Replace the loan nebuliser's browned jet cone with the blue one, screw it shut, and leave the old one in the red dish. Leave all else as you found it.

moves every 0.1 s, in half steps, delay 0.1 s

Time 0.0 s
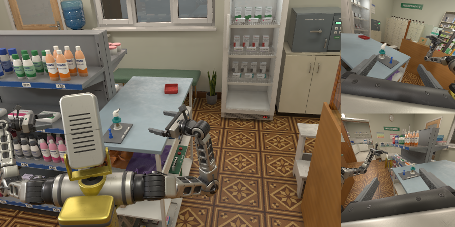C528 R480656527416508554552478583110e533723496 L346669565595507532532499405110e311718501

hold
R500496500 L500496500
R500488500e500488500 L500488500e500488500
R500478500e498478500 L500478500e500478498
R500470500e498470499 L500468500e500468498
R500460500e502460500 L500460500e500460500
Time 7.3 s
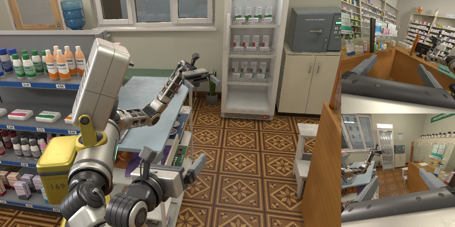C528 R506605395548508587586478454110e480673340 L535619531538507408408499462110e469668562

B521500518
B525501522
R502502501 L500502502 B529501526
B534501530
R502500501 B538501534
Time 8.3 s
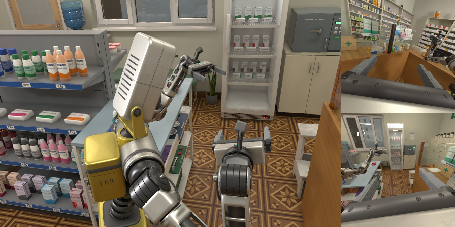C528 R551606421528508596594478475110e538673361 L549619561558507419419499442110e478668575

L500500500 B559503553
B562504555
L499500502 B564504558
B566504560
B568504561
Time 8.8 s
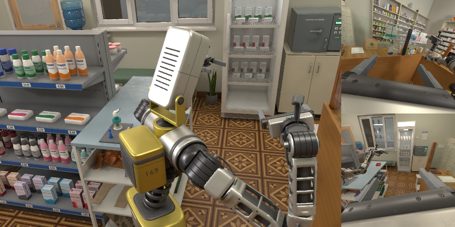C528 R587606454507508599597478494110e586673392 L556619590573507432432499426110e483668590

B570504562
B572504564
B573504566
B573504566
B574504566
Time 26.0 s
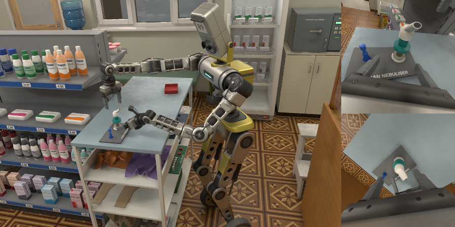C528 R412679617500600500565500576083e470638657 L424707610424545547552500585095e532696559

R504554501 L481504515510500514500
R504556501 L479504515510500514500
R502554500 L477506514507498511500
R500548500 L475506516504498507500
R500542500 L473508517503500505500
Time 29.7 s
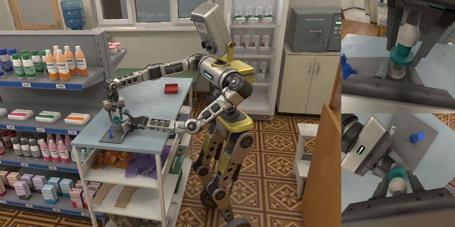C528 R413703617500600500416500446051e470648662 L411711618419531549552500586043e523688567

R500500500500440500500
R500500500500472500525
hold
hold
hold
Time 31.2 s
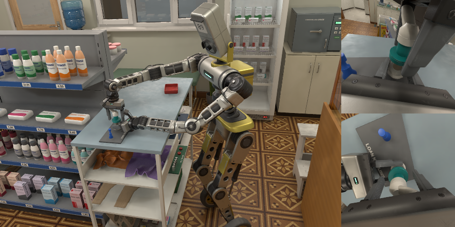C528 R413703617500600500408500539076e470649662 L411711618419531549552500586043e523688567

R500500500500606500500
R500500500500606500500
R500500500500606500500
R500500500500604500500
R500500500500604500500
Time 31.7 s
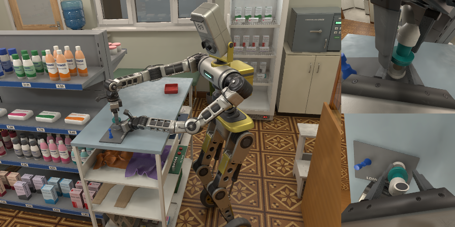C528 R413703617500600500483500599076e470650661 L411711618419531549552500586043e523688567

R502500500500600500500
R502500500500590500500
R500500500500570500500
R498500500500548500500
R500500500500526500500
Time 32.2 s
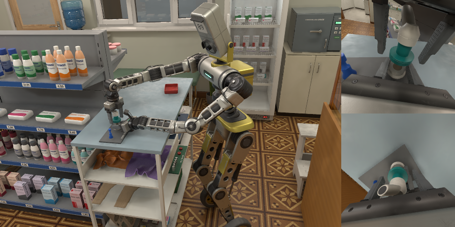C528 R413703617500600500559500581076e470651662 L411711618419531549552500586043e523688567

hold
R500500500
R500500500500500500464
hold
hold
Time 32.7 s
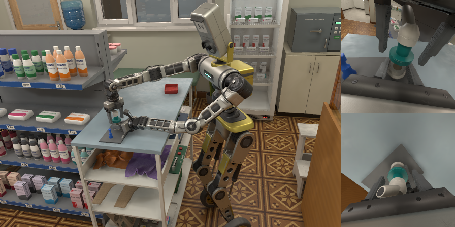C528 R413703617500600500565500576058e470651661 L411711618419531549552500586043e523688567

hold
R500500500500494500500
R500500500500464500500
R500500500502430500500
R500500500502408500500
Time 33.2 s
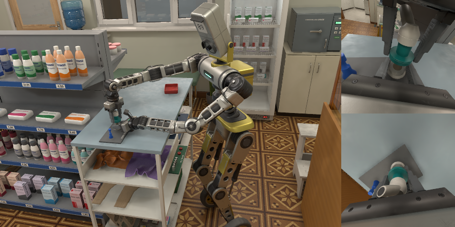C528 R413703617500600500549500587051e470651661 L411711618419531549552500586043e523688567

R500500500500400500500
R500500502500396500500
R500498500500394500500
R500500500500394500500
R500500500500394500500
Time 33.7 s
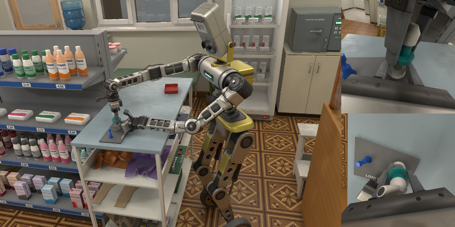C528 R413702617500600500457500590051e470649662 L411711618418531549552500586043e523688567

R500500500500394500500e501506498
R500500500500394500500
R500500500500394500500
R500500500500394500500
R500500500500394500500
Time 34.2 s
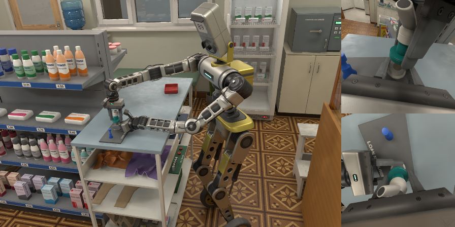C528 R413702617500600500401500512051e470649662 L411711618418530549552500586043e523688567

R500500500500394500500
R502500500500400500500
R502500500500410500500
R502500500502430500500
R500500500502450500500
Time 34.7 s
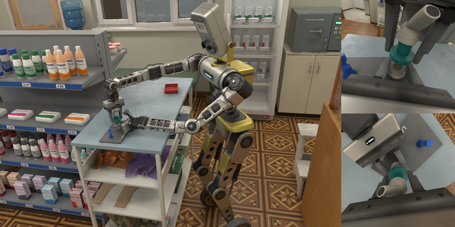C528 R413702617500600500429500429051e470648662 L411711618418530549552500586043e523688567

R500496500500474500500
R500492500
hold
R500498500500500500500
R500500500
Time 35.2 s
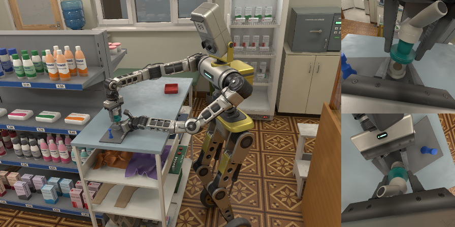C528 R413701617500600500442500418051e470648662 L411711618419531549552500586043e523688567

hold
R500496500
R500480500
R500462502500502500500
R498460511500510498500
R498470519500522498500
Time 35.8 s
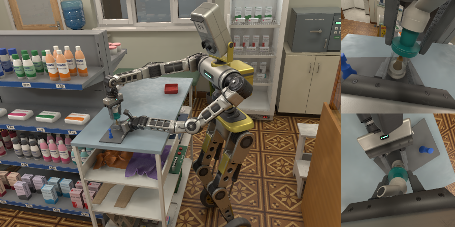C528 R413696617500600500441500419051e469646662 L411711618419531549552500586043e523688567

R497490531500536500500
R496502542500548500500
R495508547500552500500
R496508544500552500500
R498506542500548500500
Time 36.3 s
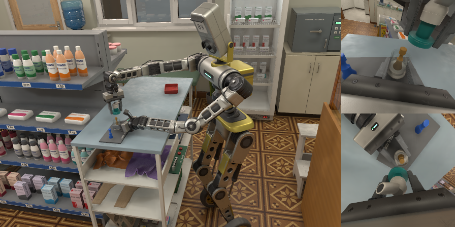C528 R412694627500600500414500448051e468645671 L411711618419531549552500586043e523688567

R497506540500546500500
R497512538500542500500
R496518536500540500500
R496522534500536500500
R497526530500534500500
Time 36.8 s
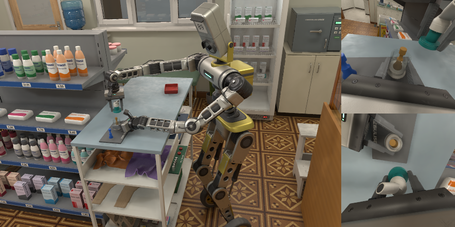C528 R411697638500600500401500488051e469648681 L411711618419531549552500586043e523688567

R498530527500532500500
R497530523500528500500
R498532519500522500500
R499536515500516500500
R500538510500510500500
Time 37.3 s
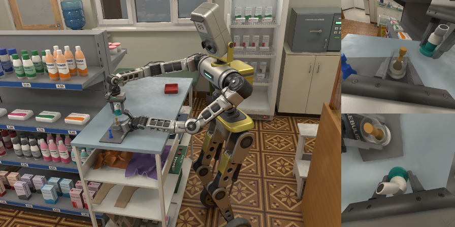C528 R411706644500600500401500514051e470652685 L411711618419531549552500586043e523688567

R499538506500506500500
R499534502
R500530500
R500524500
R500518500
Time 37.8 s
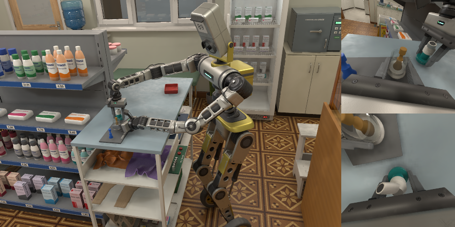C528 R411715646500600500402500518051e471656686 L411711618419531549552500586043e523688567

R500510500
R500504500500500500526
hold
hold
R500500498
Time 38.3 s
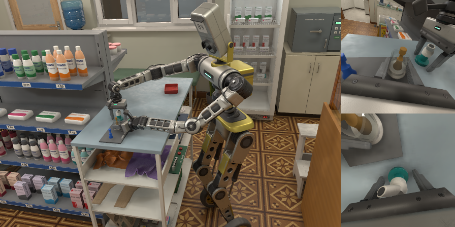C528 R411717646500600500402500518077e471657685 L411711618419531549552500586043e523688567

hold
hold
hold
R500474500
R500446500
R500420500500502500500
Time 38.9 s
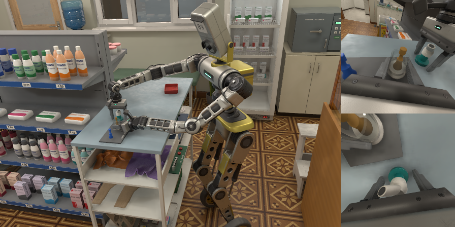C528 R411715645500600500402500517077e471656685 L411711618419531549552500586043e523688567

R501404496498504500460
R503400485491508506500
R505406476482516510500
R505422470476520512500e505494528
R504442466476522512500e508502527
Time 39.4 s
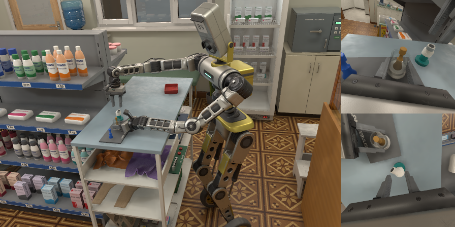C528 R411691642495600493403497524037e470647690 L411711618419531549552500586043e523688567

R504462466477522514500
R504476466475522514500
R504490466473522515500
R502496467475522514500
R502498467475522514500
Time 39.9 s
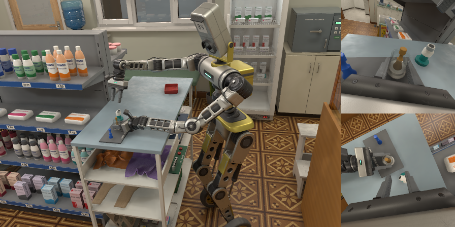C528 R412681633478593472411493545037e473650698 L411711618419531549552500586043e523688567

R503498469475522514500
R504504472478520513500
R504510472480518511500
R502520475480516511500
R503528477480516511500
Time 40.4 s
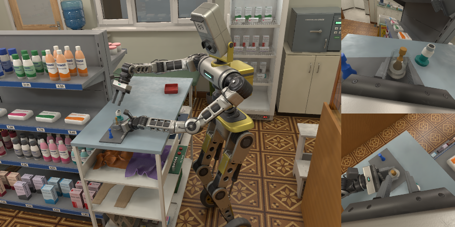C528 R413681625460582459423494564037e476656704 L411711618419531549552500586043e523688567

R503534479482516510500
R502536481485514508500
R500536484487510507500
R501532485489508507500
R499530488491508506500
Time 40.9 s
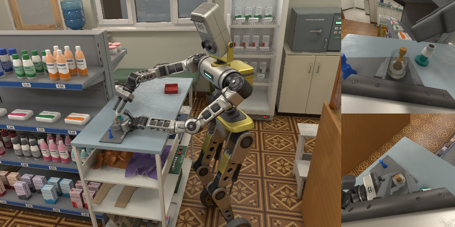C528 R414690619447571454433498574037e479664706 L411711618419531549552500586043e523688567

R495528487495506503500
R491526490
R492522492498500500500
R494518493
R495512495
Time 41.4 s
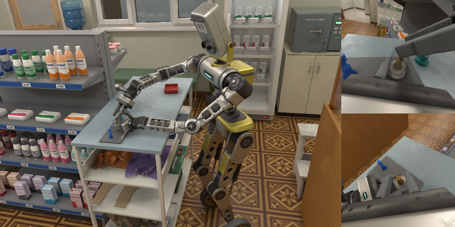C528 R412697616443567452436500577037e480668704 L411711618419531549552500586043e523688567

R496506499
hold
R500500500
R500500500500500500474
hold
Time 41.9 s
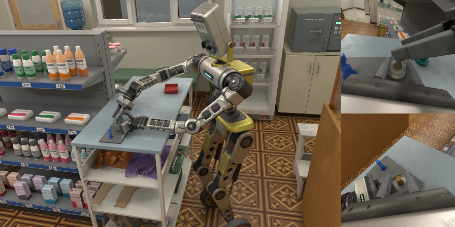C528 R411699616443567452436500577037e480669703 L411711618419531549552500586043e523688567

hold
hold
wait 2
R500478500
R500456500
R500436500
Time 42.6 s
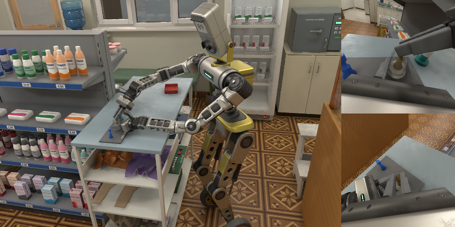C528 R411697616443567452436500577013e480668703 L411711618419531549552500586043e523688567

R506430507
R520444534500496500500
R538470565500492500500
R550490583500490500500
R556502588500488500500
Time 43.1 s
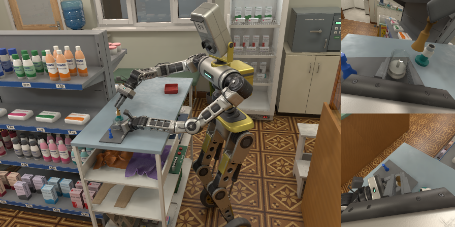C528 R416683623444567451434500575013e482662711 L411711618419531549552500586043e523688567

R556506589500488500500
R554506590500490500500
R556506589500490498500
R557506591500492498500
R555506592500494500500
